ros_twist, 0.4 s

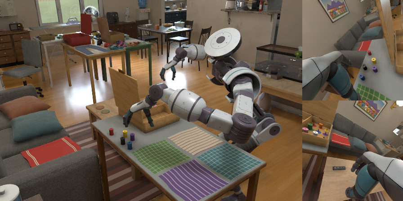R 453 -525 140, 0 0 -100, 100 0 0, 59, tips 21 18 153, 30 97 155, 6 97 155. L 759 361 183, 0 -7 -100, -97 24 -2, 119, tips 21 13 152, 30 -130 154, 6 -130 154. Base. Camera 804 1726 915, -8 -91 -40, -100 10 -3

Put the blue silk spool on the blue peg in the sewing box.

right_twist: {linear: {x: 0.000, y: 0.000, z: 0.000}, angular: {x: 0.00, y: 0.00, z: 0.00}}
right_gripper: {position: 0.059}
right_thumb: {thumb_x: 0.000, thumb_y: 0.000, thumb_z: 0.000}
right_index: {index_x: 0.000, index_y: 0.000, index_z: 0.000}
right_middle: {middle_x: 0.000, middle_y: 0.000, middle_z: 0.000}
left_twist: {linear: {x: 0.019, y: -0.007, z: -0.004}, angular: {x: 0.06, y: 0.00, z: 0.01}}
left_gripper: {position: 0.119}
left_thumb: {thumb_x: 0.000, thumb_y: 0.000, thumb_z: 0.000}
left_index: {index_x: 0.000, index_y: 0.000, index_z: 0.000}
left_middle: {middle_x: 0.000, middle_y: 0.000, middle_z: 0.000}
cmd_vel: {linear: {x: 0.000, y: 0.000}, angular: {z: 0.000}}
